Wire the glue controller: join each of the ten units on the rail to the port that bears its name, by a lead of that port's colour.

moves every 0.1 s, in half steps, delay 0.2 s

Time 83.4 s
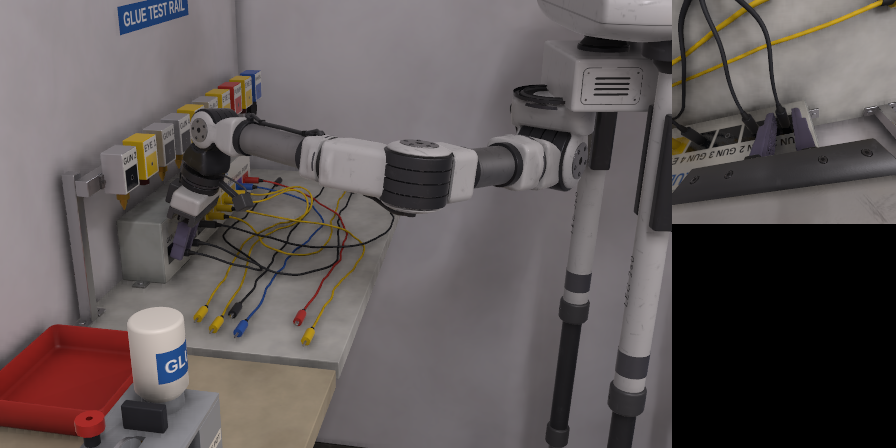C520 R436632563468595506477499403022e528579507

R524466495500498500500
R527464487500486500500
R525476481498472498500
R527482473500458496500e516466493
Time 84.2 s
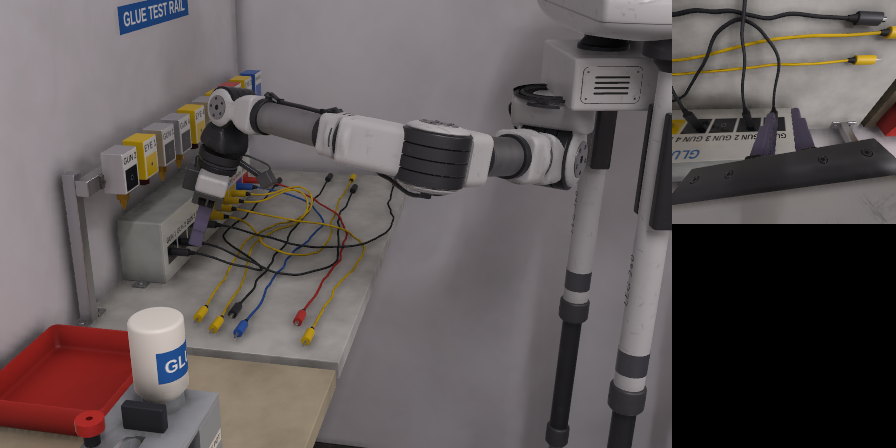C520 R446623556470595494513498401021e534570503

R540498460500442496500
R540502458502442496500
R536508458502442496500
R534514456502442494500e517492491
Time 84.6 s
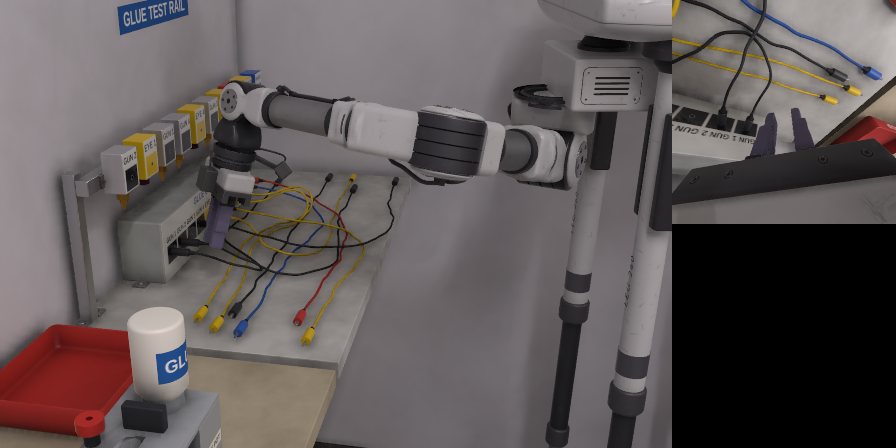C520 R455622547478596483556499417021e538566501

R532520456502442494500e514492493
R528524453504440496500e515498491
R524528453504442498500
R518530455502448498500
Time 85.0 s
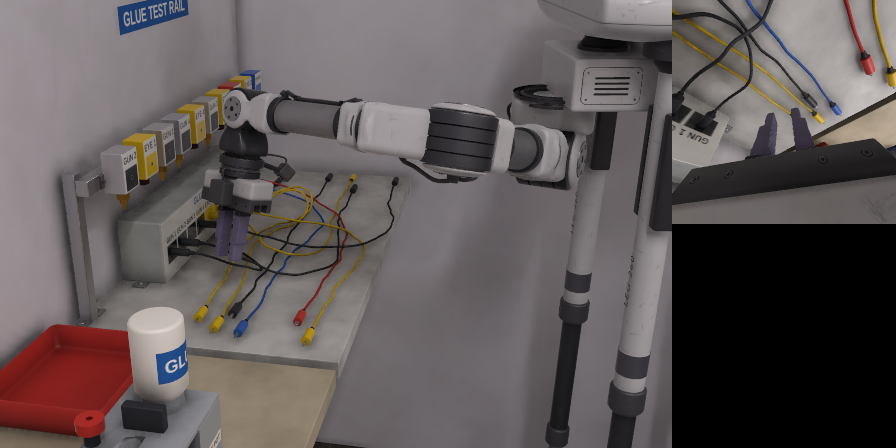C520 R461626538488597478584498446021e541565499

R512528459502454496500
R504522466502462498500
R499516472502472498500
R497510480500484500500
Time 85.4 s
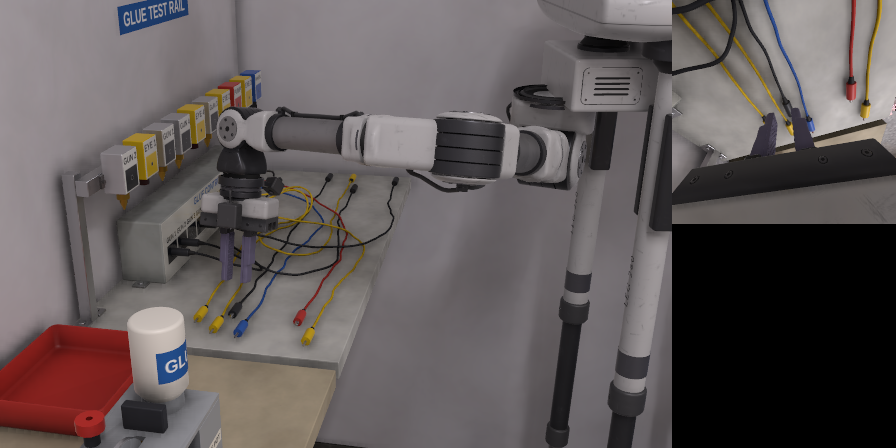C520 R463631530496597477597498474021e543567497

R497504488500494500500
hold
hold
R500500500
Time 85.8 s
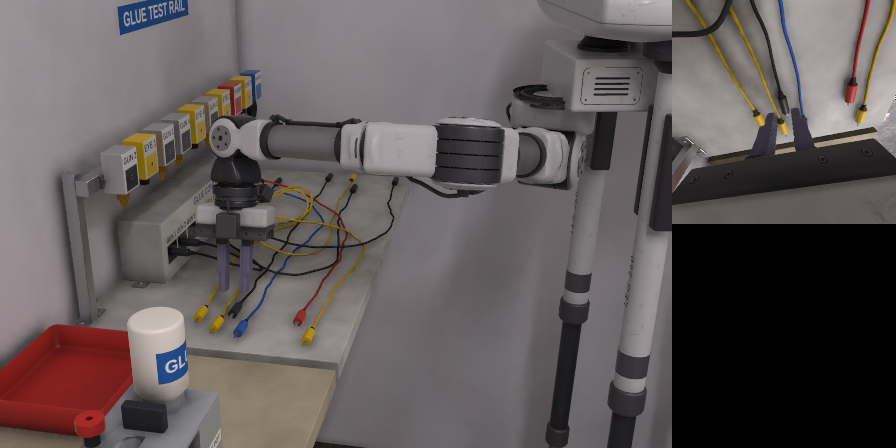C520 R463632528497597477598498479021e543568497

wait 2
R500516500e500500500
R502530500
R502538500
R500536500
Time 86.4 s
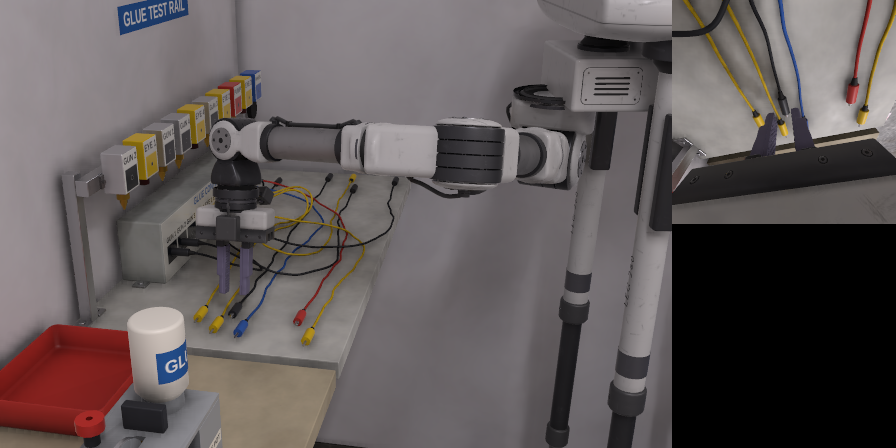C520 R463635528497597477598498478021e543569497

R498524500
R500514500500500500479
hold
hold
